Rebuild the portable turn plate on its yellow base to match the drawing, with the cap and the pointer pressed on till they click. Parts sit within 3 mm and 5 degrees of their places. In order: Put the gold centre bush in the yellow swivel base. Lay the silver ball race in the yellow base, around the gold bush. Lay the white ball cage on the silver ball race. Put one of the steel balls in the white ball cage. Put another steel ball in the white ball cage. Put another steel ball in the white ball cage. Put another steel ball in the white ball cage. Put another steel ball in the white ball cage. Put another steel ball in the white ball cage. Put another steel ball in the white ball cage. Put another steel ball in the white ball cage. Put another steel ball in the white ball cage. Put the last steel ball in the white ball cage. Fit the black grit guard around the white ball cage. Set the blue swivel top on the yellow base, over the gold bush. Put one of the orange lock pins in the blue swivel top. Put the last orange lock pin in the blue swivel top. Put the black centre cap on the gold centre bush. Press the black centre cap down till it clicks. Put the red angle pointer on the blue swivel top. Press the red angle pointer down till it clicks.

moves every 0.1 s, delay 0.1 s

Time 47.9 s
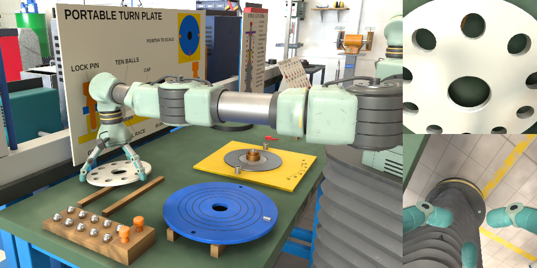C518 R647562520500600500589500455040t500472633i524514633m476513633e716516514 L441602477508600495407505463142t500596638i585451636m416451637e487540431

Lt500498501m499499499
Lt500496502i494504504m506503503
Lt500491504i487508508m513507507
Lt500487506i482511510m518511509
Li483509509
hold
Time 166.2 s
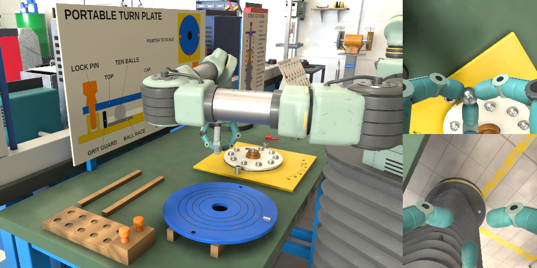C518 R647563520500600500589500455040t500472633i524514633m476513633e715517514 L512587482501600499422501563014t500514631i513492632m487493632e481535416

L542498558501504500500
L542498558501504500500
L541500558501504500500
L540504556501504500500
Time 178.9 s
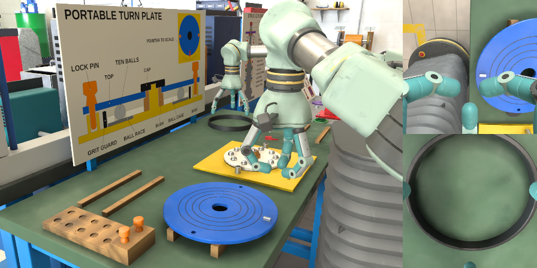C518 R531588605500600499595500533141t500422647i568540647m432540647e597527579 L531563391501600500400501500024t500520632i517490632m483490633e552524326

R501521502
R501527502
R501526501
R501521500t500495499i504502499m496502499
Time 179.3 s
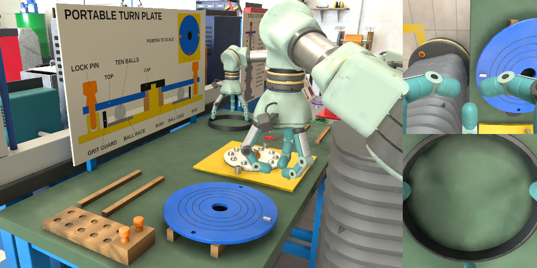C518 R531596605500600499595500533141t500422647i568540647m432540647e596531579 L531563391501600500400501500024t500520632i517490632m483490633e552524326

R501513500t500493498i506503498m494503498
Rt500494498
hold
Ri502501499m498501499
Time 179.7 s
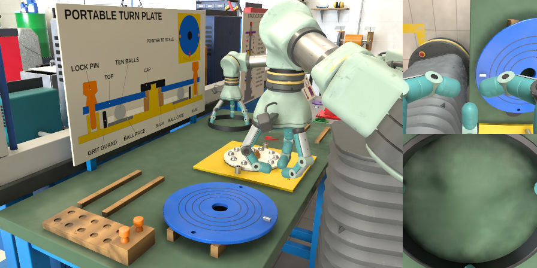C518 R531599606500600499595500533142t500416645i572542646m428542645e596533579 L531563391500600500400500500024t500520632i517490632m483490633e552524326

Rt500497499i503501498
Ri503502498m497502499
Rt500497499
Rt500496498i504502498m496502498
Ri504503498
Ri505503498
Rt500495498i505503497m495503497
hold
Ri506504497
Rt500495497i506504497m494504497
Ri507504497
Ri507504496
Rt500496498i507504496m493504496
Rt500496499i507505496
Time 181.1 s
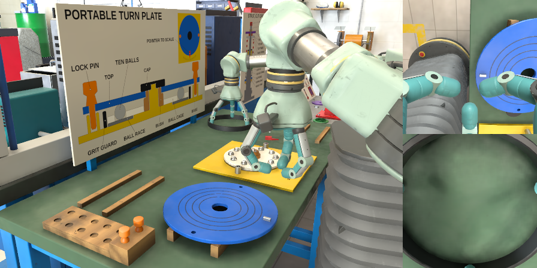C518 R531599605500600499595500533142t500416645i572542646m428542645e596533579 L531563391501600500400501500024t500520632i517490632m483490633e552524326

Rt500497499i508505495m492504495
Rt500498500
Rt500499500i509505495m491505496
Rm491505496
hold
Rt500498499i510504495
Rm490504495
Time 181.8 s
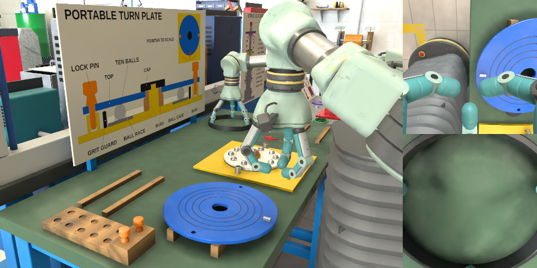C518 R531599605500600499595500533142t500418646i573544645m428544645e596533579 L531563391501600500400501500024t500520632i517490632m483490633e552524326

hold
Rt500498499i511503494m490503494
Rt500498500m489503494
hold
Rt500499500m489503494
Ri511503495
Rt500498499i511502495m489503494
Rm489503494
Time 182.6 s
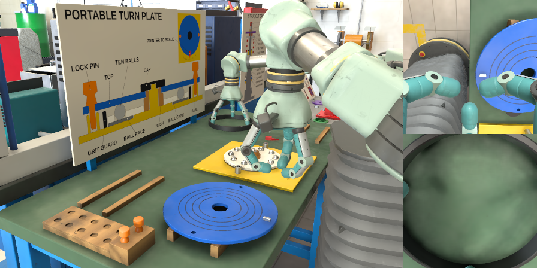C518 R531600606500600499595500533142t500420647i574544644m427543645e596533579 L531563391501600500400501500024t500520632i517490632m483490633e552524326

hold
Rt500496499
Rt500496499m488504494
Rt500496498
Rt500496498
Rt500495497m488504493
Ri510502495
Rm487504493
hold
Rm487505493
Rt500496499
hold
hold
Rt500497499m486506493
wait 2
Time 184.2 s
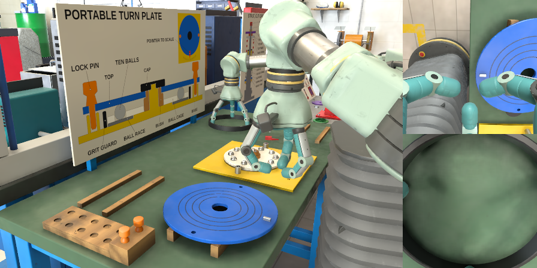C518 R531600606500600499595500533142t500420646i574543645m426542645e596533579 L531563391501600500400501500024t500520632i517490632m483490633e552524326

Rm487506492
Ri510503494
Rm487506491
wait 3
Ri511503495
hold
hold
R502493499
